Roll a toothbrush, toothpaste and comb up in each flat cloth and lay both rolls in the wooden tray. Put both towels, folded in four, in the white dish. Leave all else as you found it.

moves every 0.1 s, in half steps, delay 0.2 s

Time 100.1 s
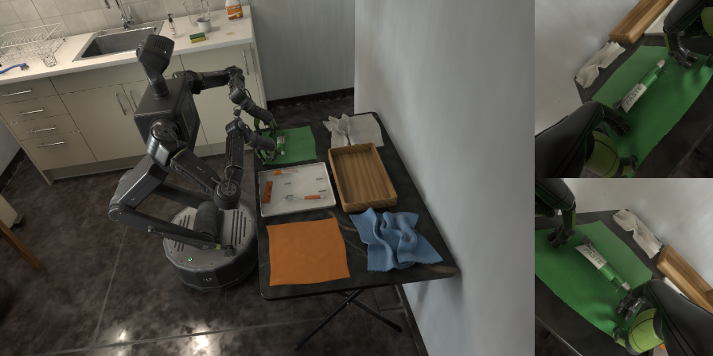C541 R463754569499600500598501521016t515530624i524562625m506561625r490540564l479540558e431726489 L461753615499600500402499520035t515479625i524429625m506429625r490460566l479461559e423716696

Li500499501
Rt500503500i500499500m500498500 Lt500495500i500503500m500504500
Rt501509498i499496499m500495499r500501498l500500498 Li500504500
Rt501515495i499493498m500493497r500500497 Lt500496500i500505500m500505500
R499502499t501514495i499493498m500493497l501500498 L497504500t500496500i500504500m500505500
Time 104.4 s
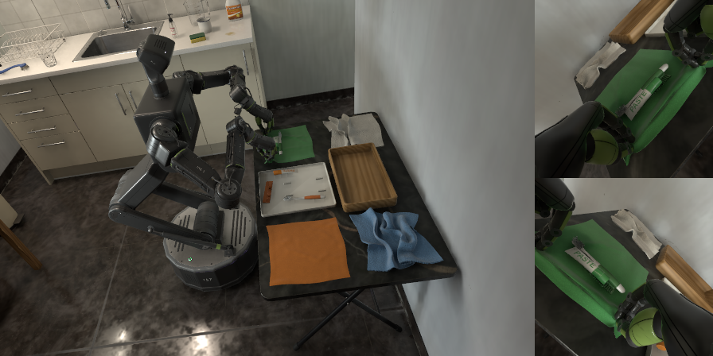C541 R463752569498600500598502521000t516545622i523552624m506549623r490543556l478541551e432725490 L461751615498600500402498520000t516461625i524450625m506451626r490457556l478458551e424715695

R500486500t501509497i499494498 L500486500
R500488500m499496499e506490500 L499488499
Re504490498
Rt501509496
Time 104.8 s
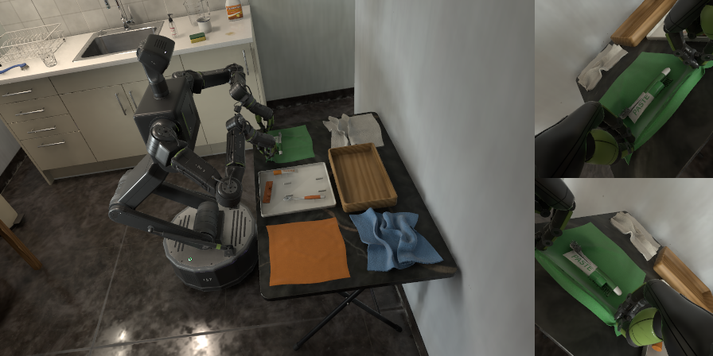C541 R464749569498600500598502521000t516545622i523552625m506549623r490543556l478541551e433723490 L461748615498600500402498520000t516461625i524450625m506451626r490457556l478458551e425713695

Rt501510496i499493497m500496498
hold
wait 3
R504494498500500506500 L507492501500500506500
R510488498500500511500 L513488501500500511500
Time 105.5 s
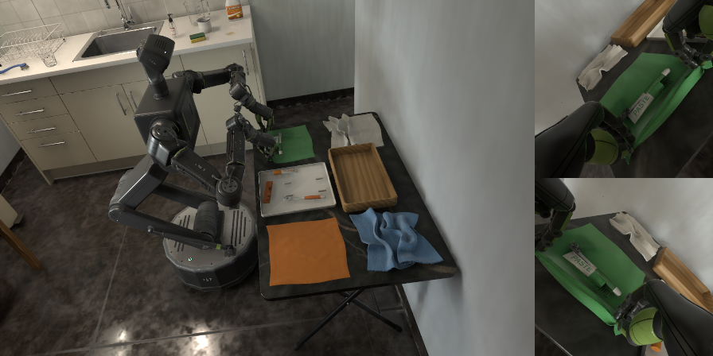C541 R464749569498600500598502521000t516545622i523552624m506548623r490543556l478541551e433723490 L461748615498600500402498520000t516461625i524450625m506451626r490457556l478458551e425713695

R513486501500500514500 L516486501499500513500
R514488500500500514500 L518486501499500513500
R516490498499500513500 L518488501500500514500
R517492499499500513500 L518490501500500514500
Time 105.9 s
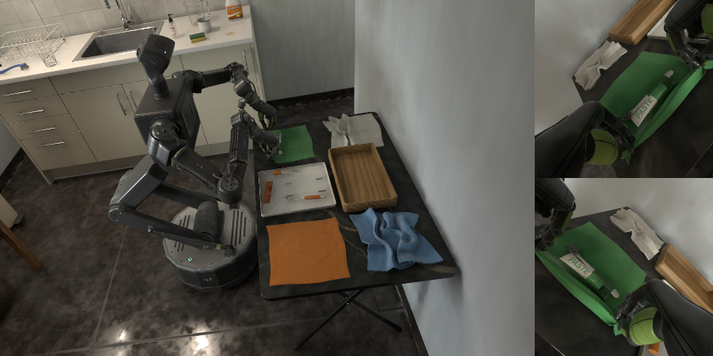C541 R466747569489599500597511521000t516545622i523551624m506548623r490543556l478541551e435721491 L465746616489599500403489521000t516461625i524450625m506451626r490457556l478458551e427711694

R518492501500500514500 L520494499500498514500
R520494499501500517500 L521496501499498516500
R521496498501500517500 L523496502501500517500
R521494498501500517500 L524494501501500517500
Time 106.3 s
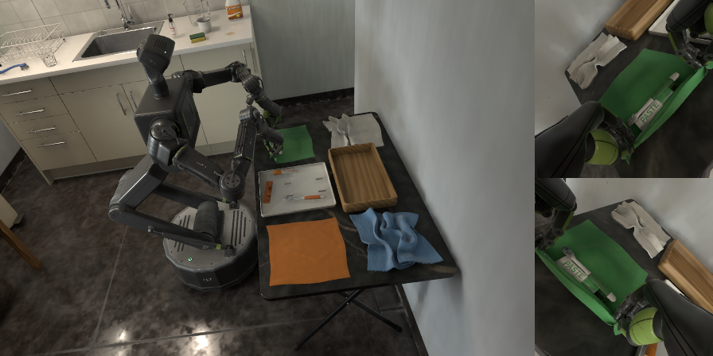C541 R470746569477597499595523521000t516545622i523551624m506548623r490543556l478541551e437719494 L469745616477597500405478520000t516460625i524450625m506451626r490457556l478458551e430709691

R523494499501500517500 L524496501501500517500
R525496499499500516500 L525496499499500516500
R525498499499500516500 L527498501499500516500
R524498501500500514500 L524498501500500514500
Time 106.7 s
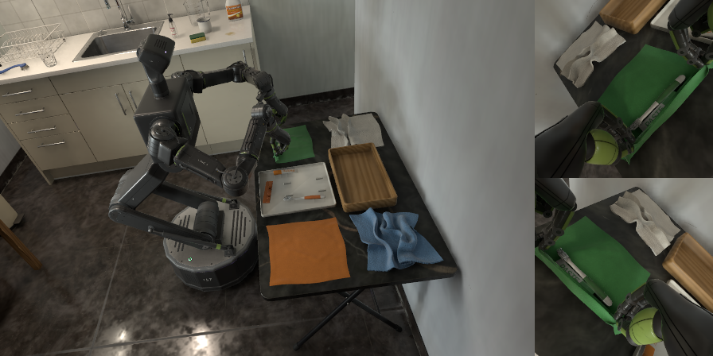C541 R475745569465594499591535521000t516545622i523551624m506548623r490543556l478541551e440717497 L474744616465594500408465520000t516460625i524450625m506451626r490457556l478458551e434708687

R514498500500502508500 L514498500500500508500
hold
hold
R499498499501500499500
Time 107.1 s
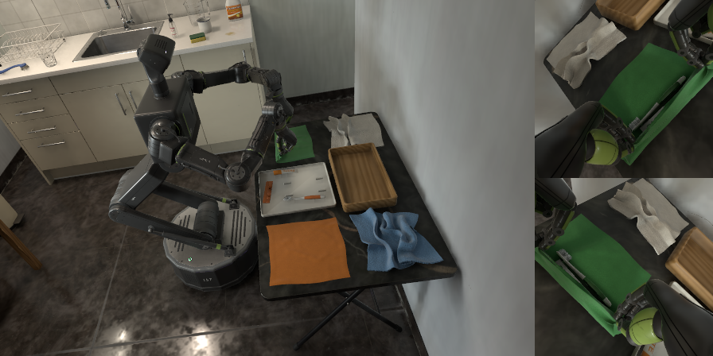C541 R478745569458591499589542521000t516545622i523551624m506548623r490543556l478541551e442716500 L478744616458591500411459520000t516460625i524451625m506451626r490457556l478458551e436708684

hold
hold
R510500498500500506500 L510500501500500506500
R521500498500500508500 L520502502500500508500
